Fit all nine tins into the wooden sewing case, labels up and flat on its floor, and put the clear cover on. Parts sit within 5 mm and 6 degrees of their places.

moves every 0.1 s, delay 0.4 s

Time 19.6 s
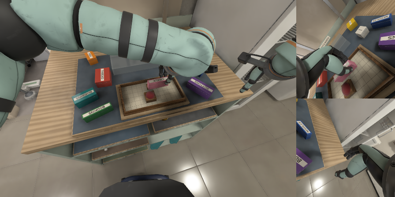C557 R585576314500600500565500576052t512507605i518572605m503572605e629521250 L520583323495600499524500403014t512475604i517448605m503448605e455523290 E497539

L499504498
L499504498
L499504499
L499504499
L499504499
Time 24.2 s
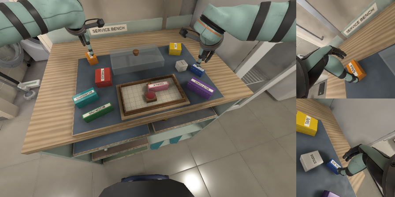C557 R559582349500600500573500568033t513517604i518562605m504562605e599521286 L436582368500600500555500417073t513503605i518418605m503418605e409534283 E497539

hold
hold
R500503498
R500509498t500503500i500498500m500497500
R500514499t500505500i500496500m500495500
R501515499500499500500t500505500m500495500
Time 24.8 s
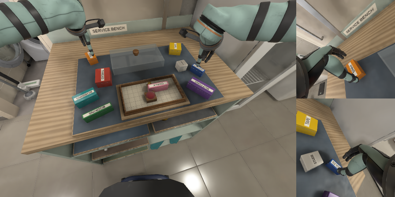C557 R559582349500600500573500568033t513517604i518562605m504562605e599521287 L437582367500600500555500417073t513503605i518418605m503418605e409534283 E497539

R501512498t500504500i500496500m500495500
R500507498t500504500i500496500m500495500
Rt500504500i500496500m500495500
Rt500504500i500496500m500495500
R500499499t500499500i500496500m500499500
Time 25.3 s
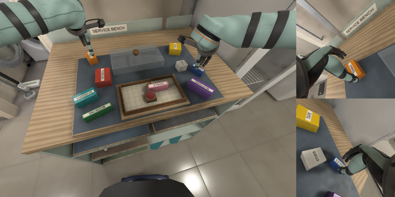C557 R559589349500600500573500569024t513522604i518558605m504557605e600524288 L437582367500600500555500417073t513503605i518418605m503418605e409534283 E497539

Ri500496501
Rt500505499i500499500m500498499
R500498499t501512497i500497498m500496498
Rt501517495i500494497m500495498
Rt501516495i499492497m500494498
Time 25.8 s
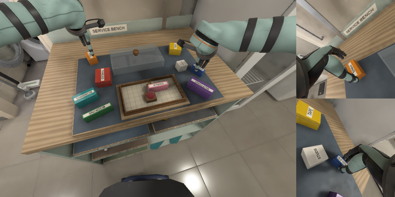C557 R559591349500600500572500569017t513523605i518553605m504553606e600525288 L437582367500600500555500417073t513503605i518418605m503418605e409534283 E497539

hold
hold
hold
R501498499
hold
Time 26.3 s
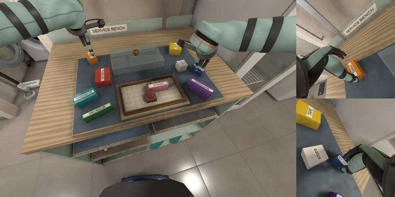C557 R559591349500600500572500569014t513526604i517553605m503552605e600525288 L437582367500600500555500417073t513503605i518418605m503418605e409534283 E497539

hold
hold
R500492499
R499485498
R496478497500496500500
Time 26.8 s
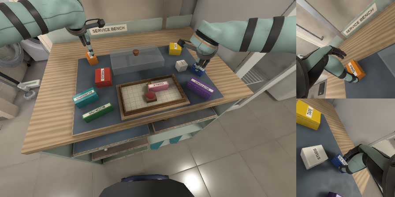C557 R560591349500600500572500569014t513526604i517553605m503552605e600525288 L437582367500600500555500417073t513503605i518418605m503418605e409534283 E497539

R491473496500492500500
R482473493500488500500
R473476490500484500500
R467479488500482500500
R463482486500482501500
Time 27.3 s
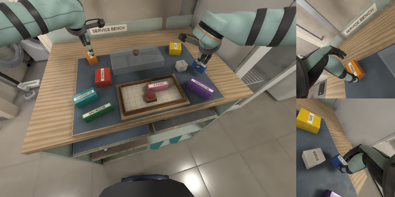C557 R558582348500600500568500573014t513526604i517553605m503552605e600521286 L437582367500600500555500417073t513503605i518418605m503418605e409534283 E497539

R461486485500482501500
R461489486500483500500t500514495i500491497
R461492486500483500500
R461494486500482501500
R461497486500482501500
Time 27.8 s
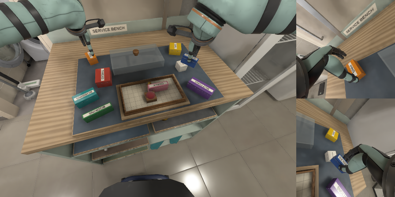C557 R539572342500600500541500591014t513526604i517553605m503552605e597516286 L437582367500600500555500417073t513503605i518418605m503418605e409534283 E497539

R462500485500482500500
R462504486500482500500
R462506486500483501500
R466509487500483501500
R471512489500483501500
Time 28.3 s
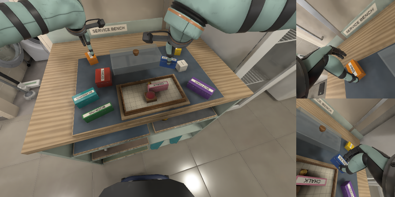C557 R518570334501600500508500600014t513526604i517553605m503552605e588515290 L437582367500600500555500417073t513503605i518418605m503418605e410534283 E497539

R479515492500486501500
R488516495500490501500
R496510498500494501500
R500503499
R501500499
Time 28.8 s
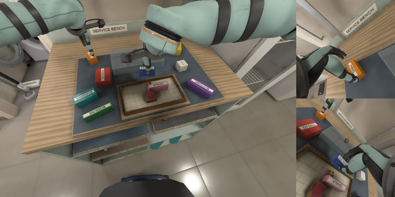C557 R500577328500600500476500597014t513526604i517553605m503552605e579519294 L437582367500600500555500417073t513503605i518418605m503418605e410534283 E497539

hold
hold
hold
Rt500513496m501493497
hold
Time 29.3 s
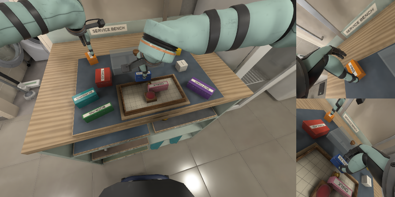C557 R499580327500600500471500596014t513526604i517553605m503552605e579521295 L437582367500600500555500417073t513503605i518418605m503418605e410534283 E497539

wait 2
R501499499502498499500
R500500498504495496500
R499500498504494496500
R500501498
R501502498
